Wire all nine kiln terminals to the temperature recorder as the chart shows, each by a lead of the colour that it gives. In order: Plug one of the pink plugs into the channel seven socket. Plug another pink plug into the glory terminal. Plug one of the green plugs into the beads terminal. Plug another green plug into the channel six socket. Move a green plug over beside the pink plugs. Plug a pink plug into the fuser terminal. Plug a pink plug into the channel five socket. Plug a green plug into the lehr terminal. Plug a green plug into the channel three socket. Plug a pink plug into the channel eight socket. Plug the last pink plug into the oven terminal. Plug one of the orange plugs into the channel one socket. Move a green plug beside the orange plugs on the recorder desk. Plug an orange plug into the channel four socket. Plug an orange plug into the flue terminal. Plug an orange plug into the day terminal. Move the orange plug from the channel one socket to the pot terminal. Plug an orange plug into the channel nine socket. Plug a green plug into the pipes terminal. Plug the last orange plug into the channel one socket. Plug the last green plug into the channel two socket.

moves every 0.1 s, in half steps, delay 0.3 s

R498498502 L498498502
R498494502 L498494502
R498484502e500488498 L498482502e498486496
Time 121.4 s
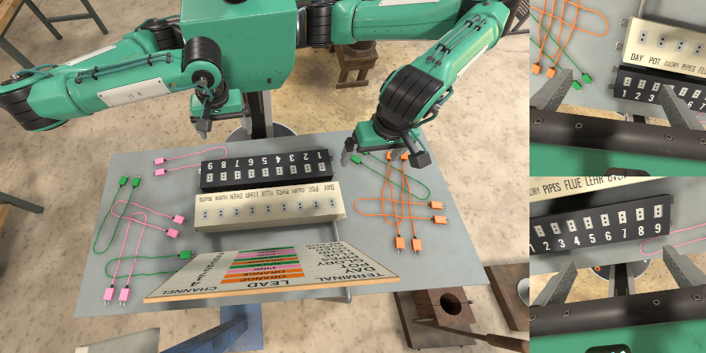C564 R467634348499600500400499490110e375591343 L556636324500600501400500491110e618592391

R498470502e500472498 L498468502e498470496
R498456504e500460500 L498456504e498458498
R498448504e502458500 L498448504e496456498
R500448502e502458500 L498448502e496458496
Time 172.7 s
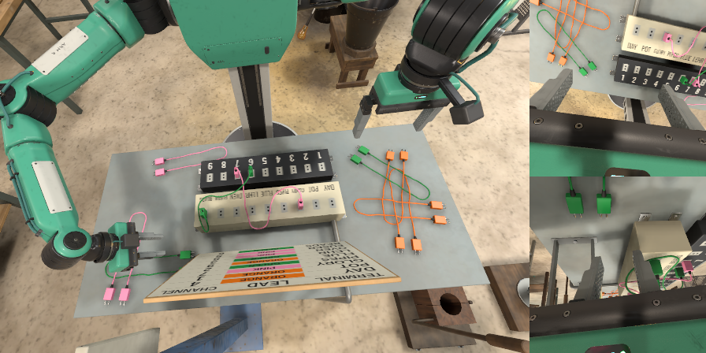C564 R418673283554583518469500595038e347607356 L555606324500600501400500491110e618562391

R508530503
R504506500
R502498502
hold
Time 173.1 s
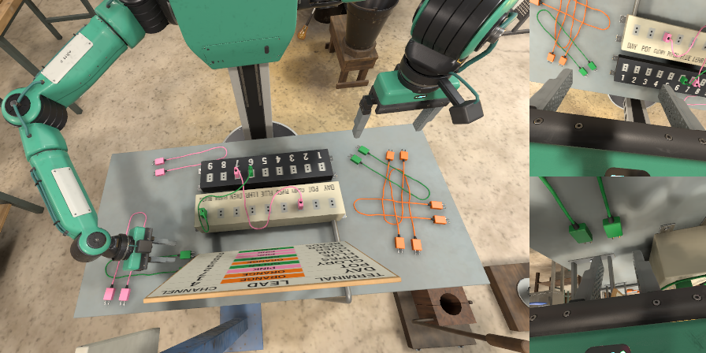C564 R421691281564577504494499600038e347615358 L555606324500600501400500491110e618562391

hold
hold
R506514501
R510530501
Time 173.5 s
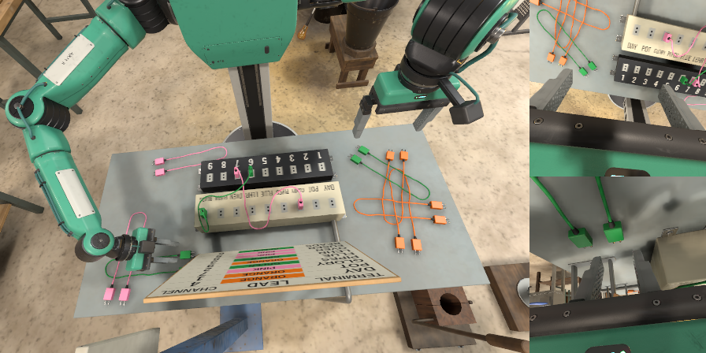C564 R421692281564576504494500600038e347616358 L555606324500600501400500491110e618562391

R512538503500498502500
R508538503
R506530503
R504522502
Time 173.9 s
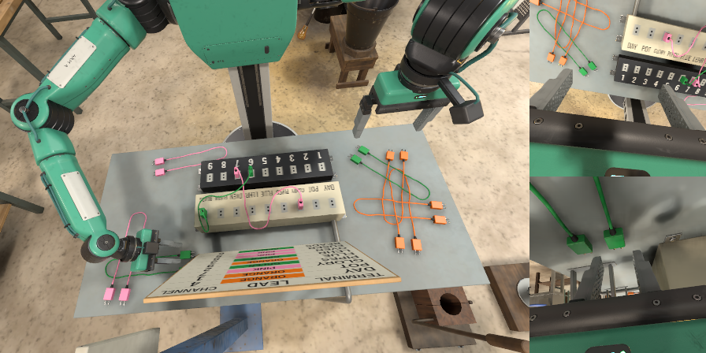C564 R423697281564577504494500600038e349618357 L555606324500600501400500491110e618562391

R502512502
R502506502
hold
hold
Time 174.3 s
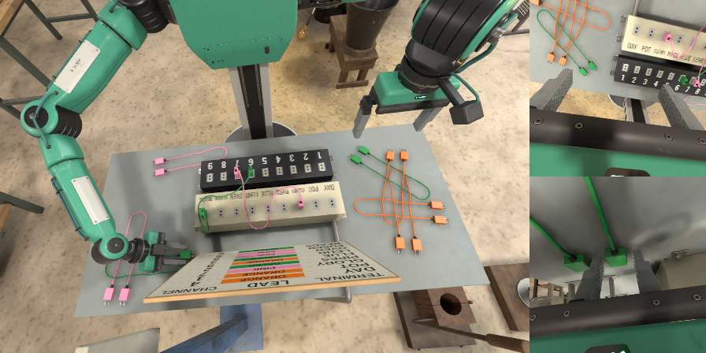C564 R424703281564577504494500600038e352622356 L555606324500600501400500491110e618562391

R500498502500500500462
hold
hold
hold
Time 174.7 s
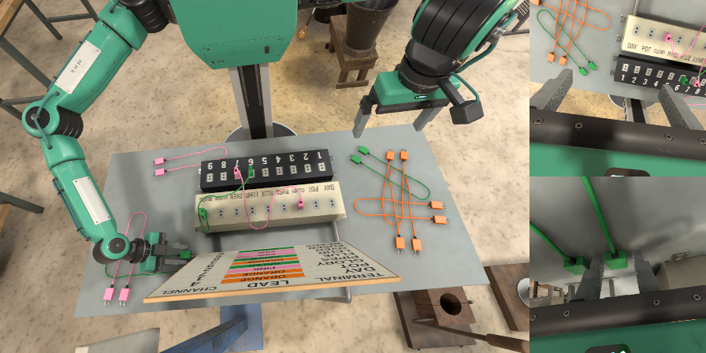C564 R424704281564577504494500600038e352622356 L555606324500600501400500491110e618562391

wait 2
R493476507500498500500
R480454518500492500500
R457448536500480500500
R435456554500468500500e466474521
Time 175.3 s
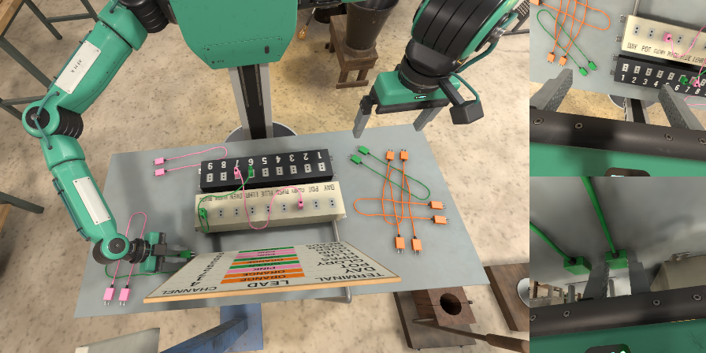C564 R424704281564577504494500600024e352622356 L555606324500600501400500491110e618562391

R422470563500458500500e470478521
R418480567502452500500e478486518
R418490567502452500500e483490514
R418494565502450500500
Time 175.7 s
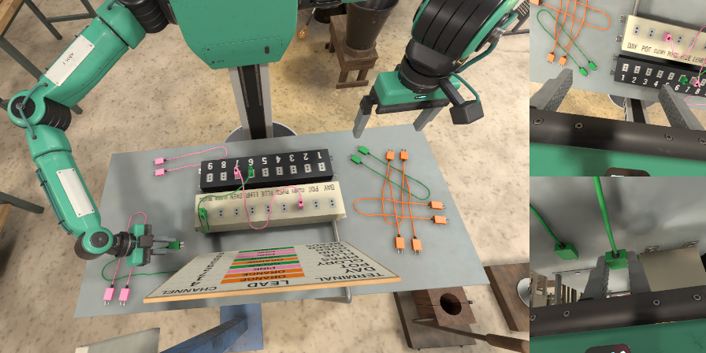C564 R415695288562577513479500598024e344617361 L555606324500600501400500491110e618562391

R420496563502450500500
R422496561502450500500
R422498563502450500500
R420500561500450502500
